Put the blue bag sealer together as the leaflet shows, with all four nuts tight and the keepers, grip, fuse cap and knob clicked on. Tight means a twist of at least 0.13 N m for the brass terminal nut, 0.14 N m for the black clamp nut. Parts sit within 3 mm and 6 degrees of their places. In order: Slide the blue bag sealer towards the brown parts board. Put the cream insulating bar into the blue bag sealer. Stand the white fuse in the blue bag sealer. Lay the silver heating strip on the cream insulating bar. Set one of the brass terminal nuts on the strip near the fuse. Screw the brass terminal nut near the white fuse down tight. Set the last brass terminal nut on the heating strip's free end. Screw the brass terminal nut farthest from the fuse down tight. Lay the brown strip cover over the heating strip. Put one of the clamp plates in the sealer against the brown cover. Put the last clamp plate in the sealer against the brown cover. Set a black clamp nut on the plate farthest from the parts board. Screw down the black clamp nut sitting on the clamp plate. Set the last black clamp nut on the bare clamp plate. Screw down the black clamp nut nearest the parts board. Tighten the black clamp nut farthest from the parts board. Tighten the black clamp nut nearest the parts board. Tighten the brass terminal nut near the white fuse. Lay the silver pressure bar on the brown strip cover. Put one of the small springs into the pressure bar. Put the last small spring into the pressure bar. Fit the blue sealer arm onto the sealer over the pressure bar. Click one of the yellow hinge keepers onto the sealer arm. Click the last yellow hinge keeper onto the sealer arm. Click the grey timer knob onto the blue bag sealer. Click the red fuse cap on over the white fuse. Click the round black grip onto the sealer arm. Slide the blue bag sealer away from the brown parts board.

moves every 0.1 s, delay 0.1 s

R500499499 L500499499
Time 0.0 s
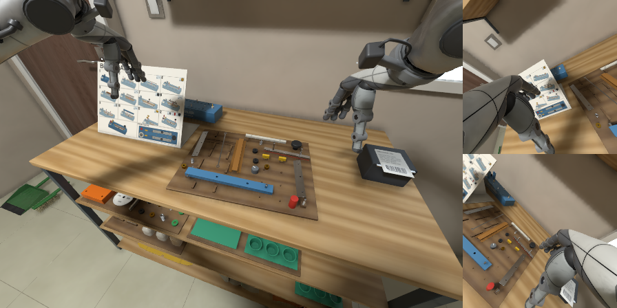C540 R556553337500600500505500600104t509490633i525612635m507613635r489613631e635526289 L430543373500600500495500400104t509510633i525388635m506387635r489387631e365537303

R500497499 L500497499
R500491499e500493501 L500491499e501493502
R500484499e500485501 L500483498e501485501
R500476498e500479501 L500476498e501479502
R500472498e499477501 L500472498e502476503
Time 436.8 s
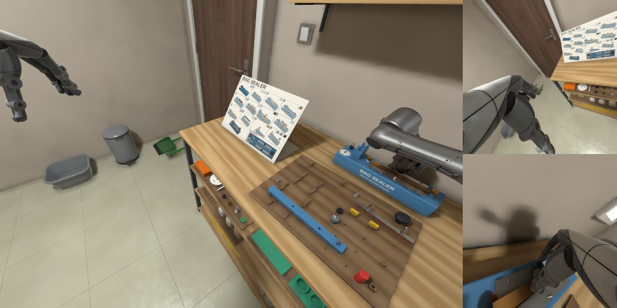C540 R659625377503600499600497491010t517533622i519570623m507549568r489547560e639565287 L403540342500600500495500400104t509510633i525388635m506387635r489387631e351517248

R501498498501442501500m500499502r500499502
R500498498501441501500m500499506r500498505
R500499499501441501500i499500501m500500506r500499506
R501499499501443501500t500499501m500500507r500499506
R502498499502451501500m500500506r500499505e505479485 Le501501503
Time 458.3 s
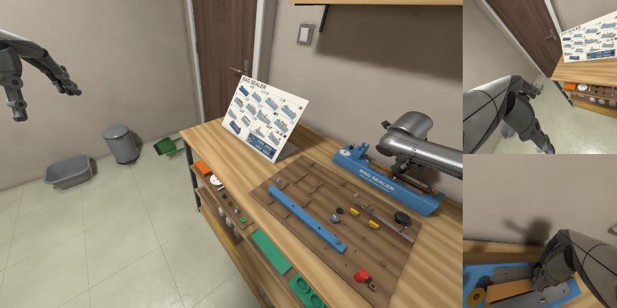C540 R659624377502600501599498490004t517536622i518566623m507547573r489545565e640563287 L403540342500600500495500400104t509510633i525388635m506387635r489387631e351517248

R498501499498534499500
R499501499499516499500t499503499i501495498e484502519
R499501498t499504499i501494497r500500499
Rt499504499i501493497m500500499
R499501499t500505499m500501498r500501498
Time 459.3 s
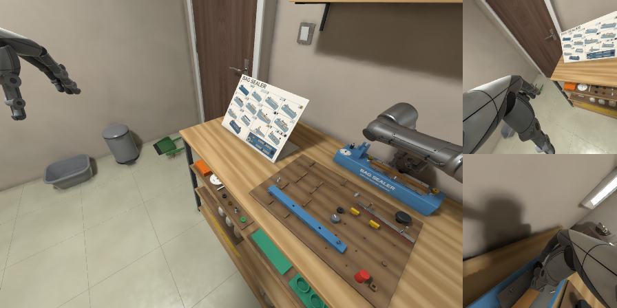C540 R659624376503600498589497454005t517536621i519567623m507547573r489545565e630566300 L403540342500600500495500400104t509510633i525388635m506387635r489387631e351517248

R501500499500470500500t500497500i500502500
R501500498500457501500t500497500i500503500
R501499498501447501500i500503500e531483454
R501499498501442501500i500501500m500500501r500499501
R500499498501441501500t500498501m500499504r500499503
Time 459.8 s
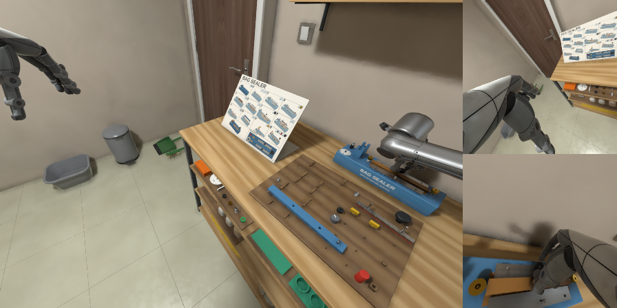C540 R659624377503600499598497520011t517532621i519571623m507547573r489545565e641562285 L403540342500600500495500400104t509510633i525388635m506387635r489387631e351517248

R500499498501441501500i499500501m500499505r500499504
R501498499501441501500m500500505r500500504
R501497499502448501500r500500503e507481478 Le500502504
R502497499502457501500t500499500
R502498499501462501500
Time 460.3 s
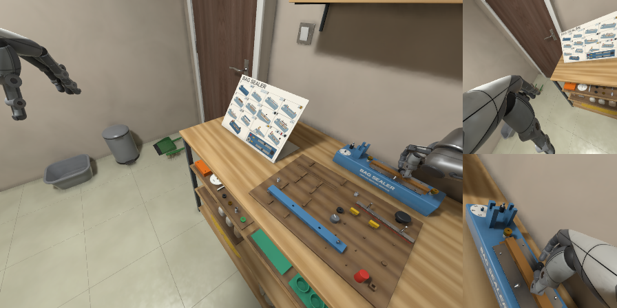C540 R659624377502600502530498595012t516531622i518571624m507547579r489544571e649551266 L403540342500600500495500400104t509510633i525388635m506387635r489387631e351517249

R502498500501464501500
R502497500501466501500
R500497501501466501500
R499497501500465501500e493530520 Le499502502
R499498501500461501500
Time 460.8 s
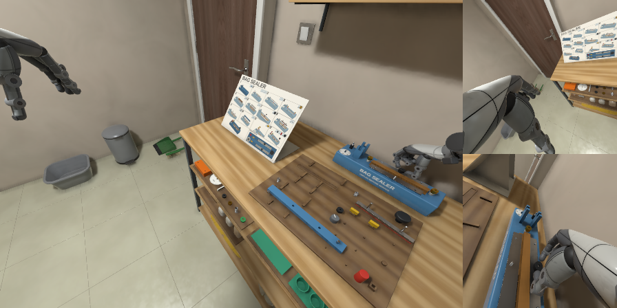C540 R659624377500600503474497597012t516530622i518571624m507547580r489544571e648551269 L403540342500600500495500400104t509510633i525388635m506387635r489387631e351517248

R500500498499460501500
R498498500500473501500
R497499499500489501500
hold
hold
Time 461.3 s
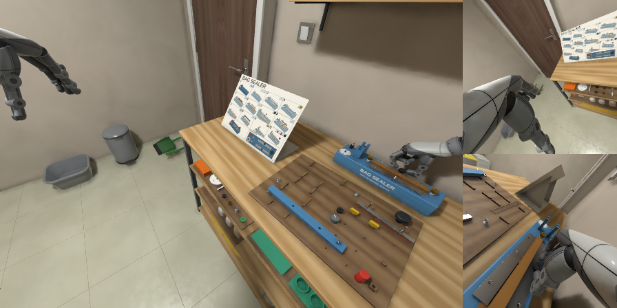C540 R659624377498600503434496575012t516530622i518571624m507547580r489544571e643562280 L403540342500600500495500400104t509510633i525388635m506387635r489387631e351517248

hold
hold
Rt501503500i501496500
Rt501505500i501495500
Ri501494500
